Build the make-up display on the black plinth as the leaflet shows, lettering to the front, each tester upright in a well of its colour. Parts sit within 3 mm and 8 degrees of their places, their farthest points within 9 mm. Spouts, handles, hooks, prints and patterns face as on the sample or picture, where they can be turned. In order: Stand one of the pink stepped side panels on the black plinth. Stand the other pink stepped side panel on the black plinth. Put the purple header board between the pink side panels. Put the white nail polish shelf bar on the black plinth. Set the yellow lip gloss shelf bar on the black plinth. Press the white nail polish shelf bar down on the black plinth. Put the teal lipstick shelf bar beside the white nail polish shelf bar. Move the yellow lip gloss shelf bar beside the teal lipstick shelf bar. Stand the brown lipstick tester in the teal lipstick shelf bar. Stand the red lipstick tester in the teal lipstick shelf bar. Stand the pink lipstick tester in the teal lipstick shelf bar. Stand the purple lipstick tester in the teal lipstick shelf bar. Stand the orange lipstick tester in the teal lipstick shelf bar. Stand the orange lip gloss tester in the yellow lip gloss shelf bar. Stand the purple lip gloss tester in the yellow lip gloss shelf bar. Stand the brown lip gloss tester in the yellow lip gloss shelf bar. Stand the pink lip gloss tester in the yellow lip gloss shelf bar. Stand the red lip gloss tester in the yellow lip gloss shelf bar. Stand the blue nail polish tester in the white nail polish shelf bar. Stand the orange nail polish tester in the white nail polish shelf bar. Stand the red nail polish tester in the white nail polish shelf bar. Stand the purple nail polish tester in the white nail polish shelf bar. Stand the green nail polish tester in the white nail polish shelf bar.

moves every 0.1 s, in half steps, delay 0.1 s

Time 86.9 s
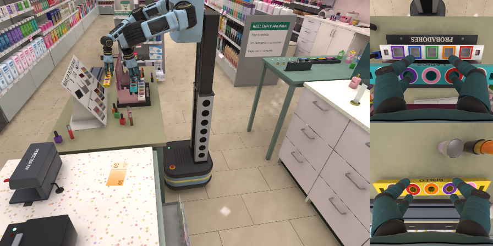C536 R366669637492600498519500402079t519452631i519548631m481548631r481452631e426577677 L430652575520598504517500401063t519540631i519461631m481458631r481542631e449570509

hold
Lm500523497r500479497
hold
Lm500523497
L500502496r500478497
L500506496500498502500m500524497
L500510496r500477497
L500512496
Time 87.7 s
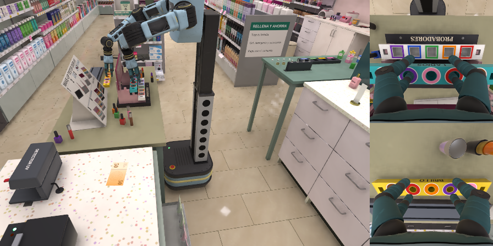C536 R366670637492600499520500402079t519452631i519548631m481548631r481452631e426577677 L430653575520598504517500401063t519540631i519461631m481458631r481542631e449570509

L502512498m500525497
L502514500r500476497
L502514500
L502514500m500526496
L502512500r500475496
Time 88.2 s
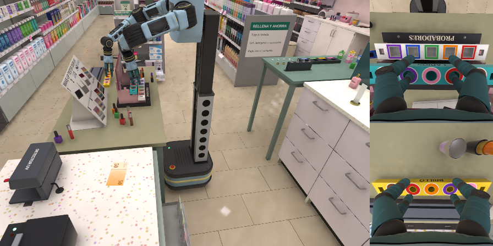C536 R366670637492600499520500402079t519452631i519548631m481548631r481452631e426577677 L429656575520598504517500402063t519540631i519461631m481458631r481542631e449571509

L502512500
L502514498m500527496r500474496
L502512498
L504504500
L504498500r500473496
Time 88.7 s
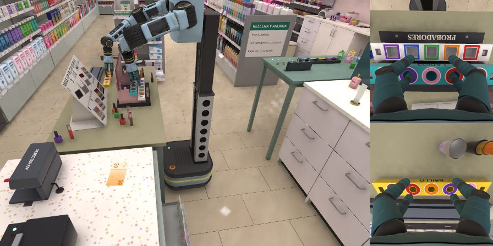C536 R366670637492600499520500402079t519452631i519548631m481548631r481452631e426577677 L429658575520598504517500402063t519540631i519461631m481458631r481542631e449573510

Lm500528496
Lr500472496
hold
Lm500529495
Lr500471495
hold
R504506500
R504522500 Lm500530495r500470495
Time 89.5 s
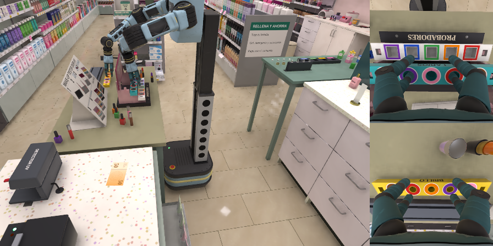C536 R366670637492600499520500402079t519452631i519548631m481548631r481452631e426577677 L429658575520598504517500402063t519540631i519461631m481458631r481542631e449573510

R504534500
R504542500
R504536500 Lr500469495
R504526500 Lm500531494
R504514500t500505500i500496500m500495500r500504500
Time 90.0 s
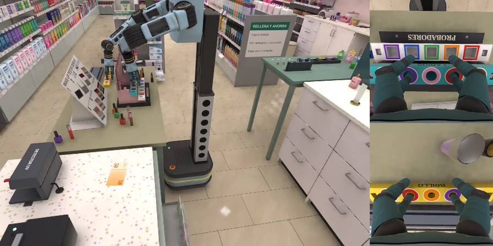C536 R366676637492600499520500402079t519452631i519548631m481548631r481452631e426581673 L429658575520598504517500402063t519540631i519461631m481458631r481542631e449573510

R502506500 Lr500468494
Rt500505500i500495500m500495500r500504500 Lm500532494
R504500500t500505500i500495500m500500501r500499500
Rt500501500i500499500m500498500r500501500 Lr500467494
Rt500509500i500486500m500484500r500515500
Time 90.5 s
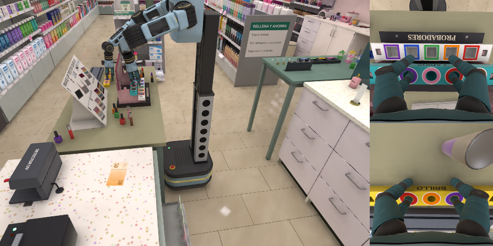C536 R366678637492600498520500402068t519459631i519543631m481546631r481454631e427583672 L429658575520598504517500402063t519540631i519461631m481458631r481542631e449573510

Rt500520497i500469495m500465495r500534495 Lm500533493
Rt500530493i500455486m500451486r500549486 Lr500466494
Rt500494501i500508500m500496500r500505500
Rm500496500
Rm500495500r500506500 Lm500534493r500465493
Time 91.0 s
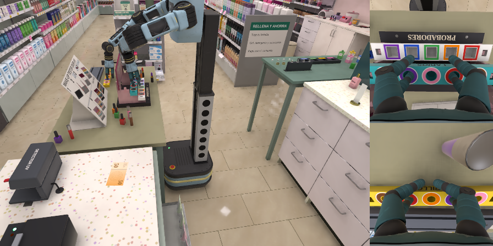C536 R366678637492600498520500402014t519480628i519511626m481544631r481456631e427583672 L429658575520598504517500402063t519540631i519461631m481458631r481542631e449573510

Rt500492500m500493500r500507500
Rm500491500r500508500
Rr500509500 Lm500535493
Rm500490499r500510499 Lr500464493
Rm500489499r500511499 Lm500535492
Rm500488499r500512499
R504496500m500487499r500513499 Lm500536492r500463492
Rm500486499
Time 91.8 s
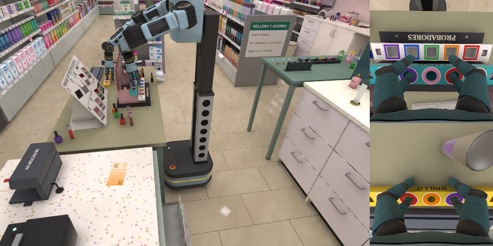C536 R366679637492600499520500402063t519460631i519540631m481545631r481456631e427583672 L429658575520598504517500402063t519540631i519461631m481458631r481542631e449572510

Rr500514499
Rm500485499r500515499
R504494500m500484499r500516499 Lt500506500i500493500m500531495r500468495
R504480498m500483499r500517499 Lt500510500i500489500m500527497r500472497
R506458494m500482499r500518499 L502498500m500525498r500474498
R507428484r500519499e489458524 Li500494500m500524498r500475498
R513402474m500481499e487444530 Lm500522498r500476498
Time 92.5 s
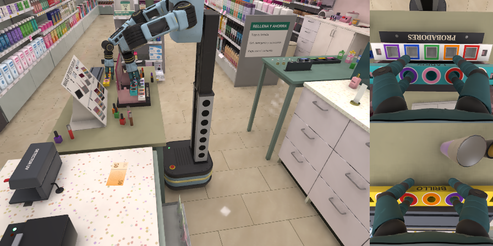C536 R366675637492600499520500402063t519460631i519540631m481544631r481456631e426581674 L429658575520598504517500402081t519549631i519451631m481458632r481542632e449572510

R517384463m500480499r500520499e489436530 L504498498m500521499r500478499
R523372457m500479499r500521499 L504496498m500519499r500479499
R526366451r500522499 L504482498m500517499r500481499
R532364447m500478499 L504466494m500516499r500482499
R540366445m500477498r500523498 L501444468500502502500m500515499r500484499
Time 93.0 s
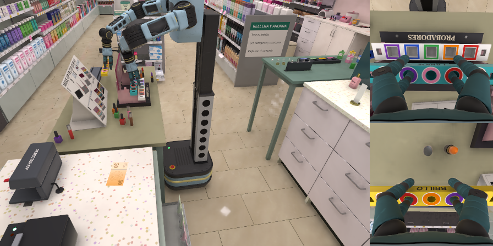C536 R369651629492600499520500402063t519460631i519540631m481544631r481456631e425569681 L429657575520598504517500402083t519550631i519450631m481457632r481542632e449572510

R548368442500502500500m500476498r500524498e492444502 L498430436500502504500m500514499r500486499
R556374440m500475498e492444496 L503426402500504506500m500513499r500488499
R562380434r500525497 L510430382500504506500m500512499r500490499
R572390429m500474497r500526497 L519438369500506508500m500511499r500491499
R582400427m500473497r500527497 L527444367500508508500m500509500r500493500
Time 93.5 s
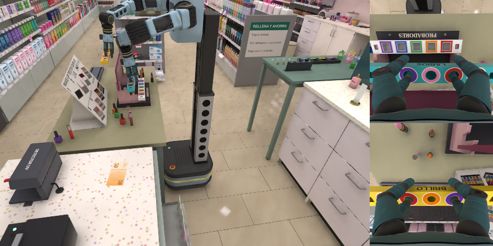C536 R379626617491600498519500402063t519460631i519540631m481544631r481456631e424558683 L430644559517599504515501401083t519550631i519450631m481457632r481542632e456564497

R594414427 L531446367498508508500m500507500r500494500
R601426424m500472496r500528496 L531448367498508508500m500506500r500495500e609462424
R609448422500502498500m500471496r500529496e486474452 L527450367496506508500m500504500r500496500
R613468418e486478446 L523454365496506506500m500503500r500497500
R617496418m500470496r500530496 L517456363498506506500m500502500r500499500
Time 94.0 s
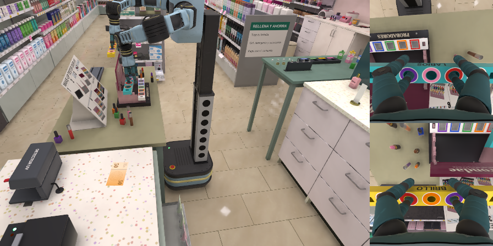C536 R398611601491600499518500402063t519460631i519540631m481544631r481456631e422551678 L434633532510599503510502401083t519550631i519450631m481457632r481543632e477556479

R615522420m500469495r500531495 L511458362498508506500m500501500r500500499
R605548422 L505460360498508508500m500499499r500501499
R593570425m500468495r500532495 L501460360496508508500m500498499r500502499
R568590430498500500500m500467494r500533494 L497464360496506508500m500494500r500505500
R544608432 L493466362496506508500m500494500r500505500
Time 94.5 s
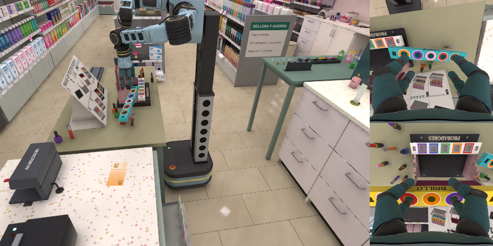C536 R419618585492600499518501402063t519460631i519540631m481544631r481456631e419552663 L435625504505600502505502400083t519550631i519450631m481456631r481545631e500555472

R514614441498502500500m500466494r500534494 L491470364496506508500r500504500
R494612450m500465493r500534493e510556436 L492476372496506506500r500503500
R487594466r500535493 L494486396496506504500
R487572480m500464493 L497494424496504504500
R492544492m500464492r500536492 L500500456
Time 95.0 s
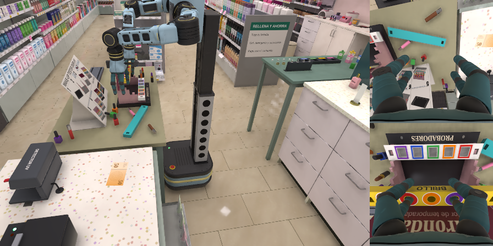C536 R421640573492600500517501401063t519460631i519540631m481544631r481456631e420563648 L433620478501600501501501400083t519550631i519450631m481451631r481550631e509555472

Rm500463492r500537492
L502498496
Rm500462491r500538491
Rm500461491
Rr500539491
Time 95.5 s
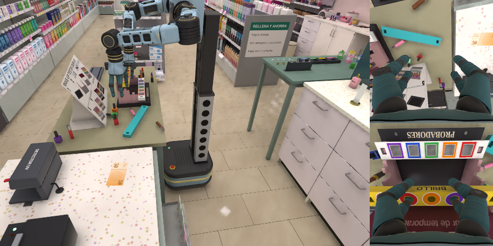C536 R420644573492600499517500401063t519460631i519540631m481544631r481456631e421566647 L433621474500600500500500400083t519550631i519450631m481451631r481550631e509555472

hold
Rm500460491r500540491
hold
Rm500459490r500540490
R500500502r500541490
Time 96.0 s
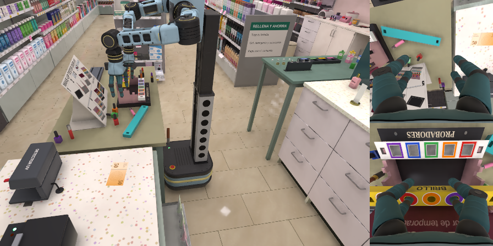C536 R420644573492600499517500401063t519460631i519540631m481544631r481456631e421566647 L433621474500600500500500400083t519550631i519450631m481451631r481550631e509555472

R498502500
R496506500m500458490
R494508500r500542490
R496510500
R498510502500500502500m500457490
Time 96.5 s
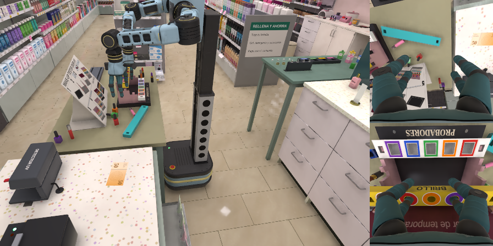C536 R419645572492600499517500401063t519460631i519540631m481544631r481456631e421567646 L433621474500600500500500400083t519550631i519450631m481451631r481550631e509555472

R500510502r500543490
R500512502m500457489r500543489
R502512502m500456489
R502516504r500544489
R502520504
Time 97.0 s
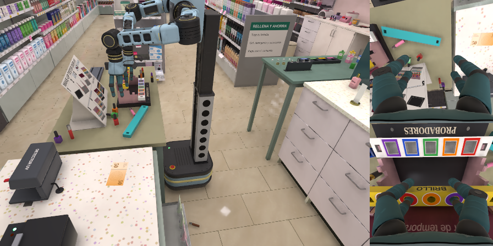C536 R419647572491600499517500401063t519460631i519540631m481543631r481456631e421568646 L433620474500600500500500400083t519550631i519450631m481451631r481550631e509555472

R502524504
R502526504
R502530504
R498500502500500500500
R500498502500500496500
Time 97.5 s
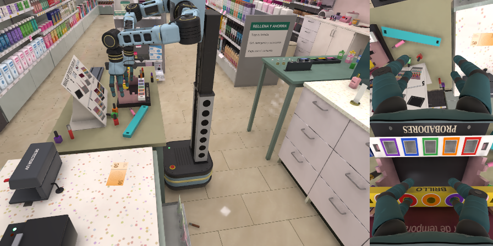C536 R419648572489599498517500401063t519460631i519540631m481543631r481456631e421568645 L434620474500600500500500400083t519550631i519450631m481451631r481550631e509555472

R500500502502500496500
hold
R502502504
hold
hold
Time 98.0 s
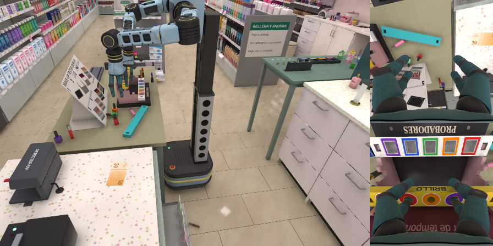C536 R418647572490599499517500401063t519460631i519540631m481543631r481456631e421568645 L433621474500600500500500400083t519550631i519450631m481451631r481550631e509555472

R502498504500500498500
R502492504
R502488504
R502482504
hold
hold
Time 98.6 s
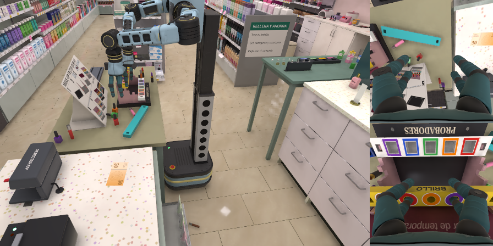C536 R418646572491600499517500401063t519460631i519540631m481543631r481456631e421568646 L433621474500600500500500400083t519550631i519450631m481451631r481550631e509555472

hold
R502496502
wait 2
R502498502500500500500
hold
R504502504
R504506504
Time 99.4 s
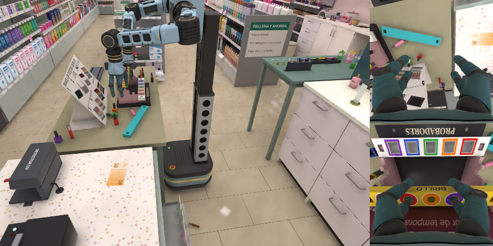C536 R418645572491600499517500401063t519460631i519540631m481543631r481456631e421567646 L433621474500600500500500400083t519550631i519450631m481451631r481550631e509555472

R504510504500500502500
R504512502
R504512502
R504512504
R502512504
